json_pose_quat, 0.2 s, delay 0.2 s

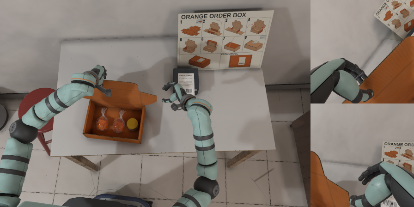R 616 -223 246, 0 71 -71, 100 0 0, 36, tips 13 15 104, 18 63 105, 3 64 105. L 626 24 299, 0 0 -100, -100 0 0, 22, tips 13 -21 104, 18 -55 105, 4 -56 105. Base. Camera 186 -262 1326, 34 6 -94, 12 -99 -3
{"right": {"position": [0.616, -0.223, 0.246], "rotation": [0.270, -0.654, -0.652, -0.272], "gripper": 0.036, "thumb": [0.013, 0.015, 0.104], "index": [0.018, 0.063, 0.105], "middle": [0.003, 0.064, 0.105]}, "left": {"position": [0.626, 0.024, 0.299], "rotation": [0.003, -0.708, 0.707, 0.000], "gripper": 0.022, "thumb": [0.013, -0.021, 0.104], "index": [0.018, -0.055, 0.105], "middle": [0.004, -0.056, 0.105]}, "base": [0.000, 0.000, 0.000]}

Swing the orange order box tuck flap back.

{"right": {"middle": [0.003, 0.065, 0.105]}, "left": {"rotation": [0.002, -0.709, 0.706, 0.000], "gripper": 0.011, "thumb": [0.013, -0.027, 0.104], "index": [0.018, -0.049, 0.105], "middle": [0.004, -0.050, 0.105]}}
